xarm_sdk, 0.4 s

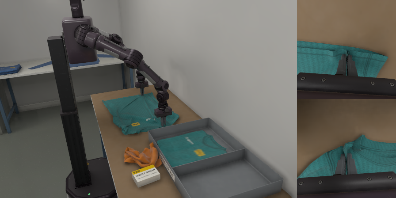R 500 -306 815, -1 0 -100, -100 -2 1, 4. L 514 272 815, 0 -1 -100, 100 3 0, 2. Base. Camera 14 -1662 1645, 25 88 -40, 95 -30 -5
right.set_servo_cartesian([500.3, -305.9, 814.7, 179.6, -0.2, -88.6])
right.set_gripper_position(30)
left.set_servo_cartesian([513.6, 271.9, 814.7, -179.9, 0.3, 91.7])
left.set_gripper_position(19)
base.move(0.0, 0.0, 0.0)

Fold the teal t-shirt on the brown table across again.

right.set_servo_cartesian([500.2, -305.7, 812.7, 179.5, -0.2, -88.5])
right.set_gripper_position(13)
left.set_servo_cartesian([539.7, 272.4, 813.4, -180.2, 0.1, 91.8])
left.set_gripper_position(120)
base.move(-0.1, -0.2, 0.0)
